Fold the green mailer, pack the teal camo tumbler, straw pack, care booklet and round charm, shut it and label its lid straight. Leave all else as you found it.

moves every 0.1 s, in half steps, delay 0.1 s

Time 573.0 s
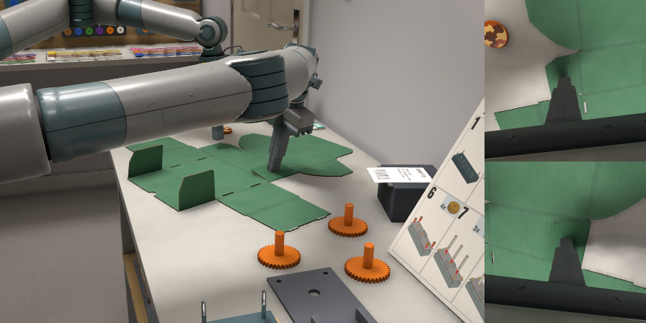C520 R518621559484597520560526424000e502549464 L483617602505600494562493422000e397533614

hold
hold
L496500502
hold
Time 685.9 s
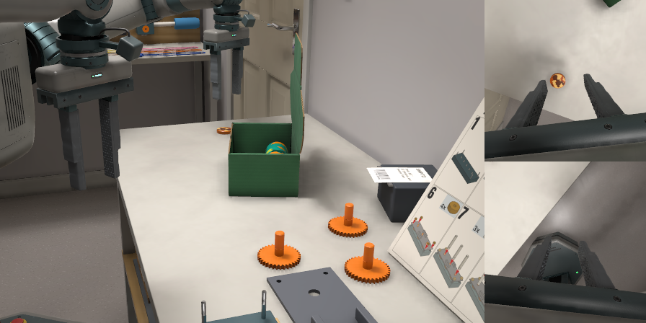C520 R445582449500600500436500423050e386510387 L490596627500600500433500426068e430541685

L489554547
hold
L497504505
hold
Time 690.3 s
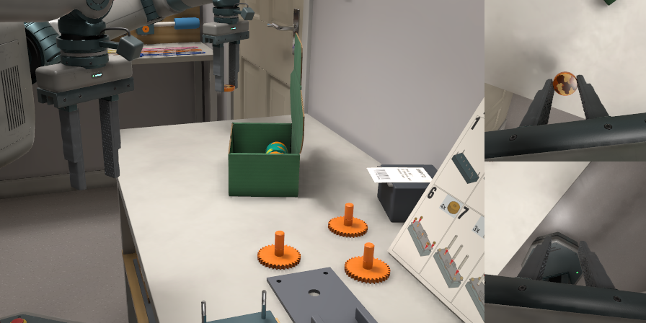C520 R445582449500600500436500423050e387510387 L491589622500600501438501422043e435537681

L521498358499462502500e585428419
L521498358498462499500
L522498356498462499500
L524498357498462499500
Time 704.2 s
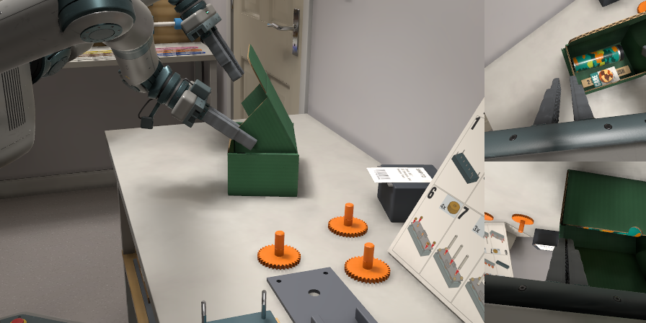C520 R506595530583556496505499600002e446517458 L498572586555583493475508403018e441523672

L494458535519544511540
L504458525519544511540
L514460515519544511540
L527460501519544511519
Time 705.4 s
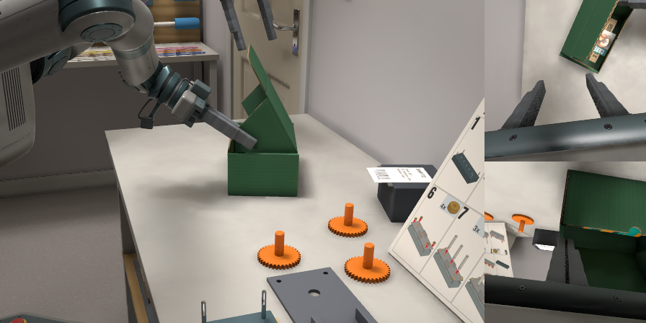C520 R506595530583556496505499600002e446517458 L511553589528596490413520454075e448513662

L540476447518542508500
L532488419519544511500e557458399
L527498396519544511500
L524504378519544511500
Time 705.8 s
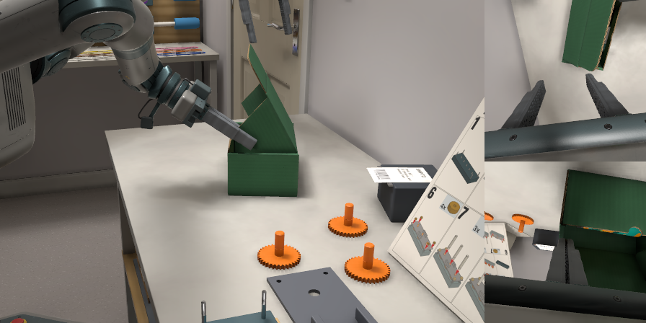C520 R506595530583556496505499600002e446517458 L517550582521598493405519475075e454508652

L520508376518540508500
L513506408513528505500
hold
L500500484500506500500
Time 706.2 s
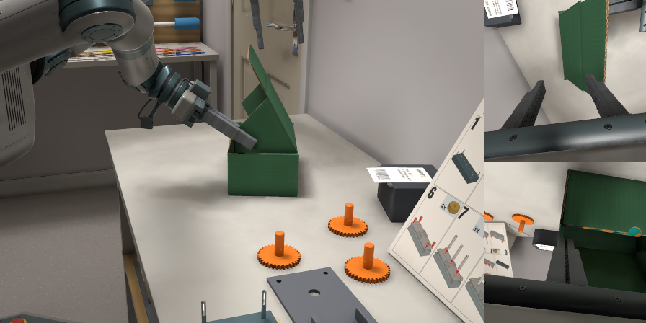C520 R506595530583556497505499600002e446517459 L521551563514599500401514500075e464504632

hold
hold
L498498496500500500500
hold
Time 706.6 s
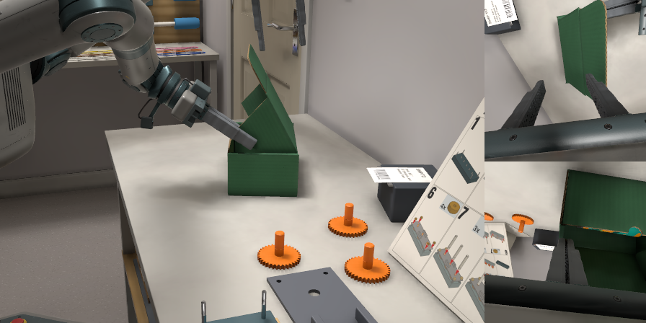C520 R506595530583556496505499600002e446517459 L521551561514599499401514502075e465504630

L487512499501500503500
L464536503500502512500e503512511
L451556505501502519500
L451560505501502523500
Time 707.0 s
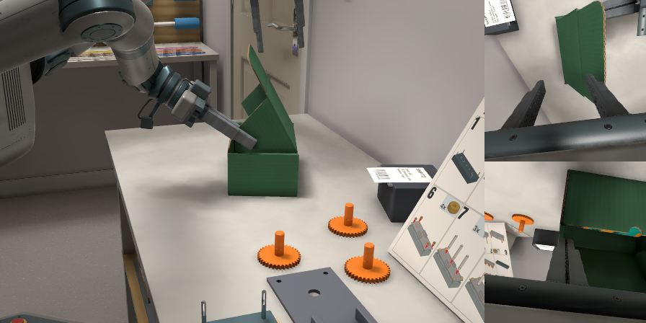C520 R506595530583556497505499600002e446517459 L520553561512599500401512503075e465504630

L460556502502502524500
L469558501502502524500
L474560501502500522500
L474560501501500514500
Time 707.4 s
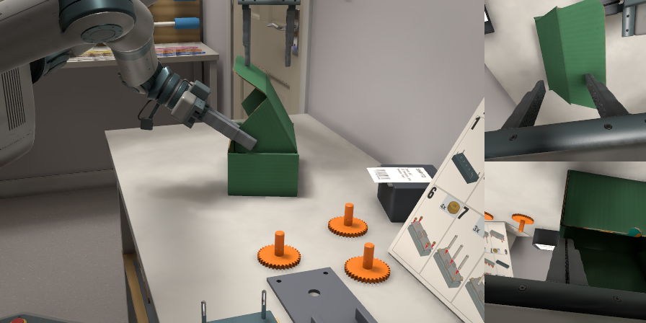C520 R506595530583555497504499600002e446517459 L513562562498600500400498503075e467508632

L477556501501500507487e510526506
L484552500e508522507
L494546499500500500484e507518504
L505542499501500498500
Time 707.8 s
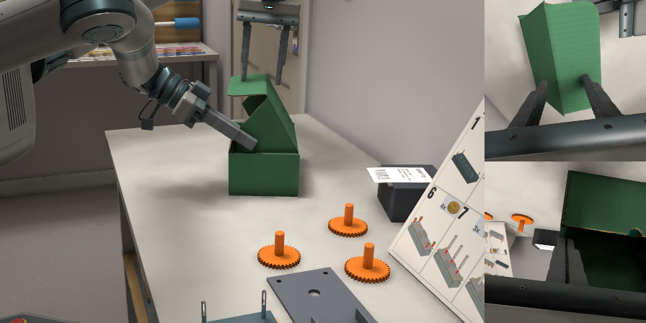C520 R506596530583555496504500600002e446517459 L510571562491600500400491503062e469513633

L514536499500500491492
L517530498500500484500
L517530498499500477490
L520526497498500471489
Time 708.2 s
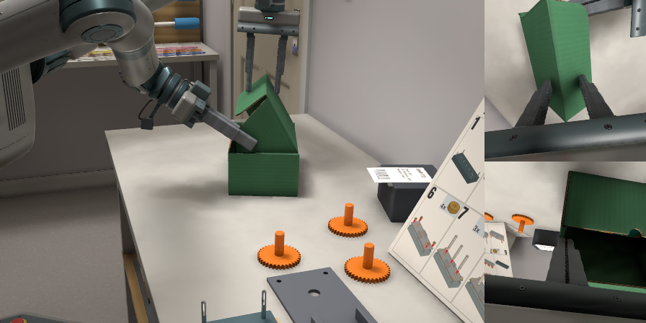C520 R506596530583556497504500600002e446517459 L512577562497600500400497503045e469514634

L519524499498500467490
L522520498498500462490
R498496499500500500510 L516516500500500468490
L510512499498500478495e493500512
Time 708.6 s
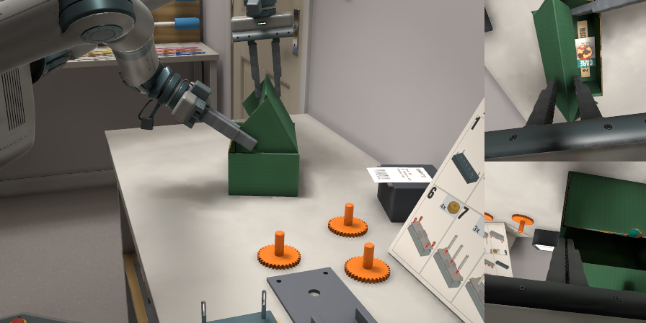C520 R506596530583556496505500600002e446517459 L515579562513599500401513504031e467514638

hold
hold
R476496498e497490498
R437494497e494482503
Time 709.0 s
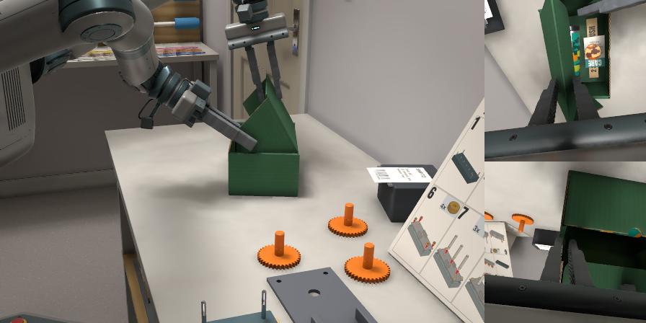C520 R506595530583556496504500600012e446517459 L516580562523597499403523504027e466514640

R424480475e484470479
R445462439e470464439
R482448402501500503500e454460395
R507444382501500507500e441460372
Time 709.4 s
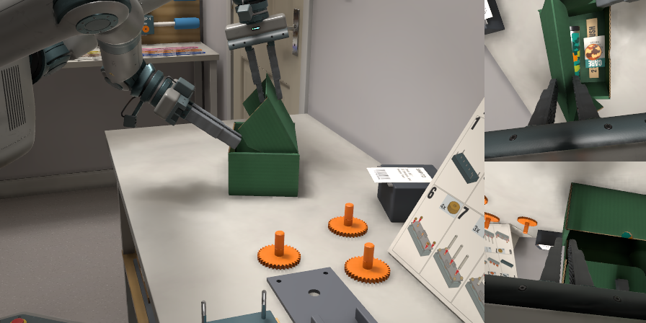C520 R497592525583555497504500600012e442511451 L516580562523597499403523504027e466514640

R521452378501500519500e432464369
R525464383501500531500e428468376
R529474385502502540500e429474390
R528476390504500546500
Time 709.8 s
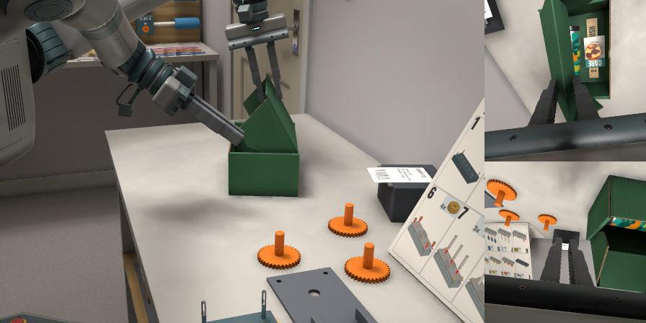C520 R500585506576564497504500600012e431505431 L516580562523597499403523504027e466514640

R524482410503500539500
R514486443502500524500
hold
R499496493500500504500
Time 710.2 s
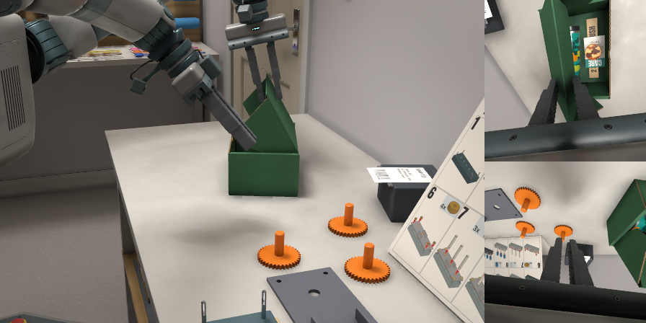C520 R504582493563578498504499600012e425504422 L516580562523597499403523504027e466514640

hold
R498498499500500500500
L498500499501500498500
L489508499501500487500
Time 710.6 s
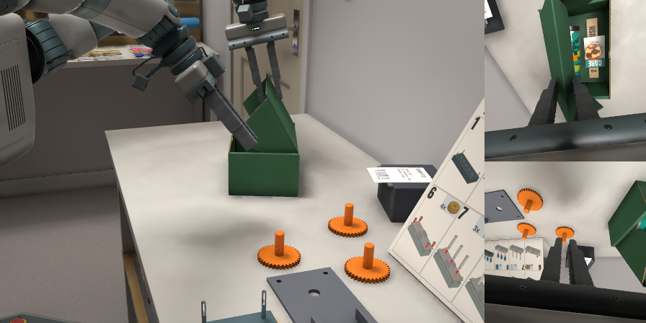C520 R504582492561579498504499600012e424504422 L516580562523597499403523504027e466514640

L479514500499498474503
L469524501499500465500
R498498499 L467528502498500462505
L465532501498500467500
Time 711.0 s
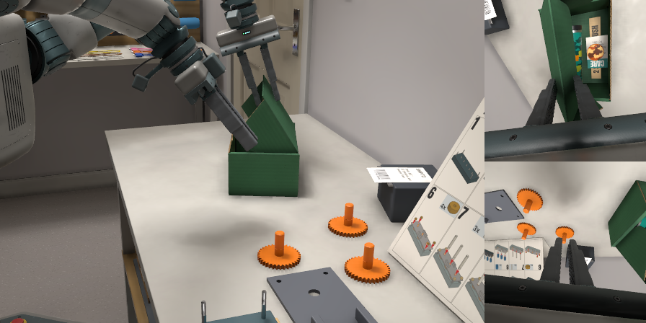C520 R504582492561579498504499600012e424504422 L514582562533594499406533503032e464514643

L465534501497500473508
L465534501498500483500
L468534500499500493509
L468532500501500503500e505506496
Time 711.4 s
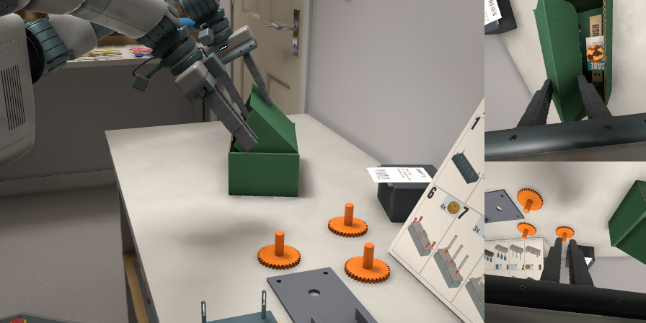C520 R504582492561579498504500600012e424504422 L509587562549587498413549503047e463516646

L470530499500500509505
L473524499500500512500
L475522500501500514517
L470522499502500522500
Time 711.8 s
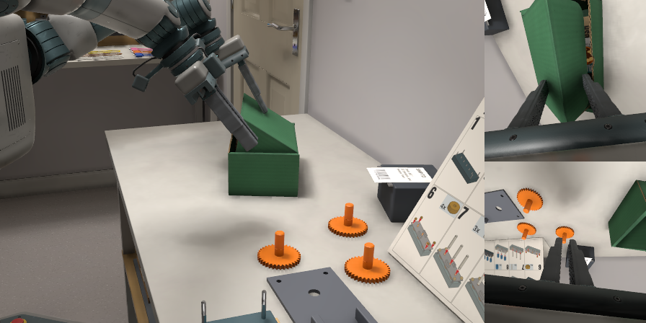C520 R504582492561579498504500600012e424504422 L504592562547588498412548503064e463517647

L468522500500500528500
L470524499502500533500
L477522501502500533500
L484522500502500533500
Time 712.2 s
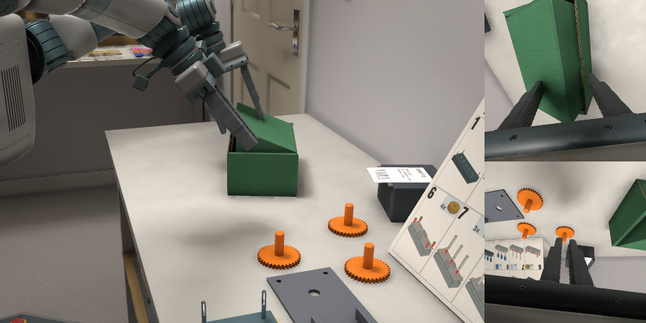C520 R504582492561579498504500600012e424504422 L499596562533594499406533504081e464519646

L487522499500500532500
L491522500501500531500
L494522499501500526500
L496516500501500519500
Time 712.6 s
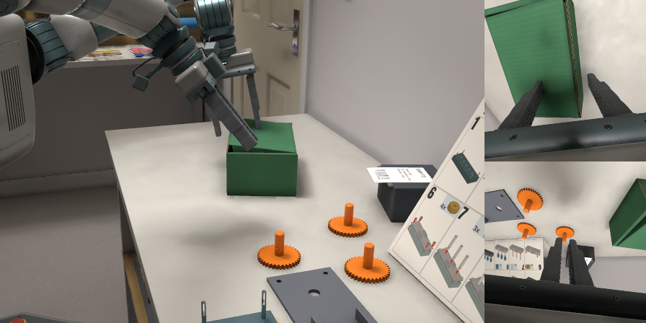C520 R504582492561579498504500600012e424504422 L498599562518598499402518504081e466521645

L498508499501500510500e509502489
L498502499
hold
hold
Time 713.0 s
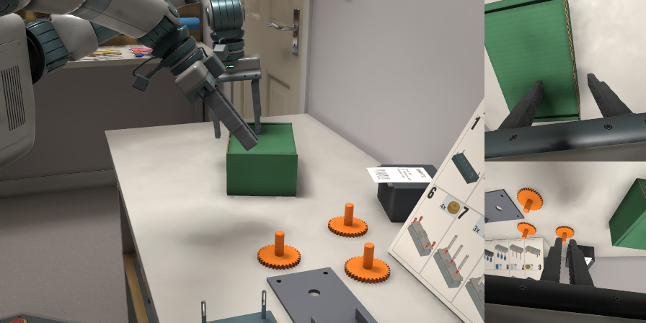C520 R504582492561579498504500600012e424504422 L498601562511599500401511504081e467521643

hold
R511498504489488499514 L497462501
R524498511477476496500 L493426508499496502500
R536496518468466496500 L477414533499486502500
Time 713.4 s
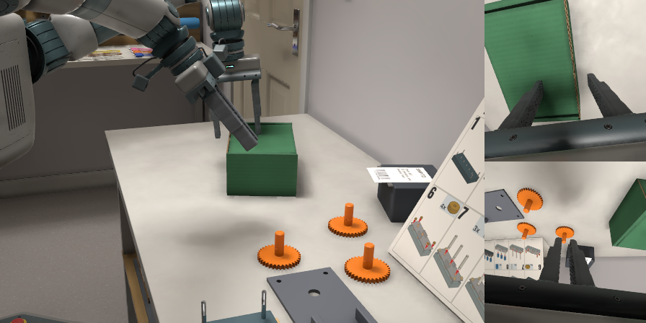C520 R504582492562579498503500600027e425504422 L497601562511599500401511504081e467521643

R538496522465464496500e523490545 L455434562499474502500e452480556
R538496522464464495500e520490546 L438460589499466502500e439496578
R540496523464462495500e519492543 L431474601498460503500e432508590
R539494520465462494500e518496540 L426478605498458503500
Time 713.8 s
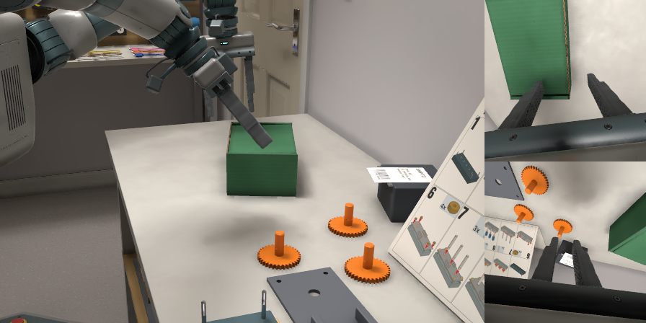C520 R511582495564577495484519597026e428502429 L492589570510599500401510493081e460518651

R542494519466462495500 L426480605500458504500
R540494518466462495500 L426480605500458504500
R539496520466462495500 L425480607500458504500
R539496520464464495500 L425480607500458504500
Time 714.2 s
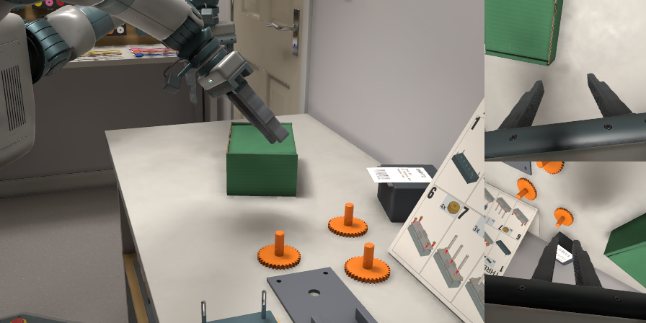C520 R519581499567574494463540584026e431501436 L479586590508600501406508467081e444524671

R540496523465464494500 L425480607500458504500
R541496521465464494500 L425480607500458504500
R539496520466462495500e515498538 L428482602500460504500
R539496520465462496500e513498537 L447488573501470503500
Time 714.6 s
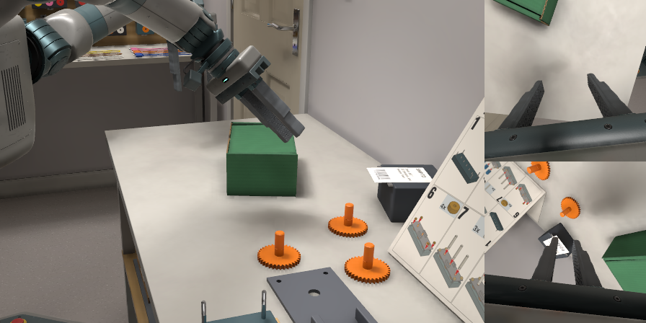C520 R525581503571570494449557565026e433501442 L468583607506600501416506445081e429536684

R540494523465462496500e513498537
R541496521464462495500e514504536
R541496521465462494500e514506536
R539496520465462494500e513506533
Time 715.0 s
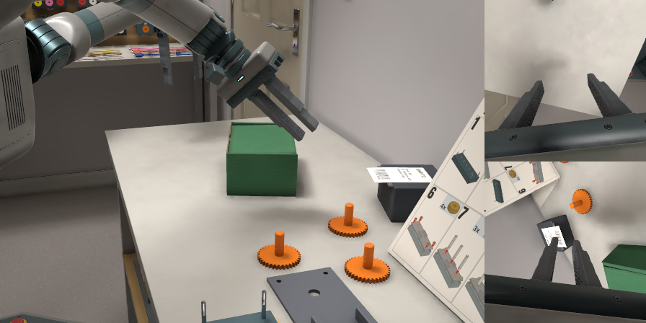C520 R531581507573568496440567543026e435501447 L463582614505600501422505437081e426540687

R537494524466462495500e513506533
R537494524466464495500e513506533 L496496500
R536496521468466496500
R526498515477474496500
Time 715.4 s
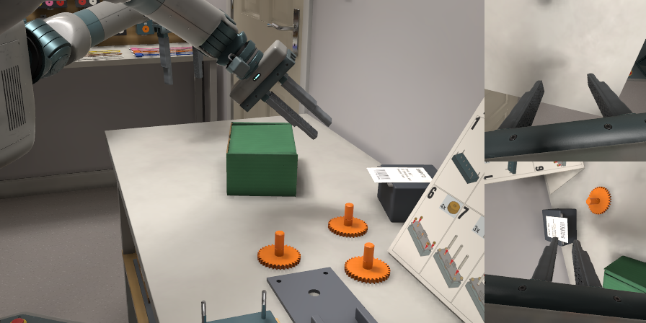C520 R538580510576565498436575515026e437501452 L463582614505600502422505437081e426540687

hold
hold
hold
hold
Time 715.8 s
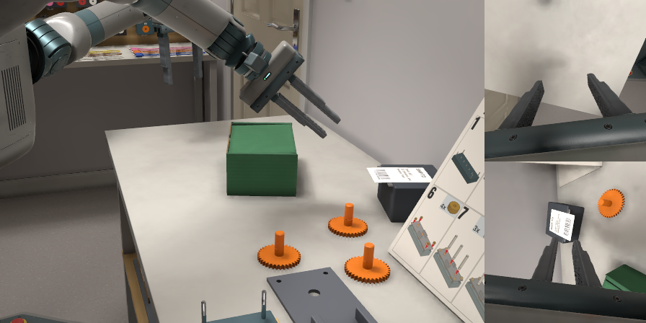C520 R542581512577564500436577500026e438502455 L462582614505600502422505437081e426540687

hold
R520532497
R543566497
R566594496
R580596497e556612518
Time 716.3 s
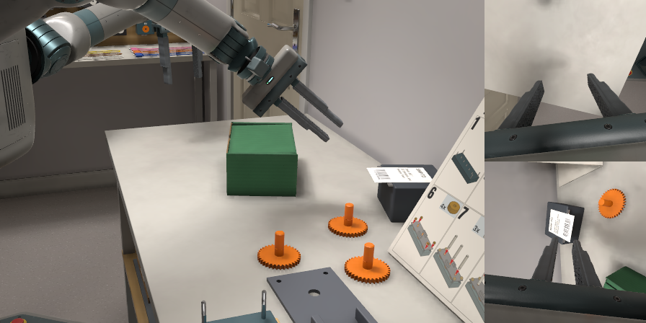C520 R544584512577564500436577500026e440505455 L462582614505600502422505437081e426540687

R584586497e555616524
R583576496
R571562497
R556544499
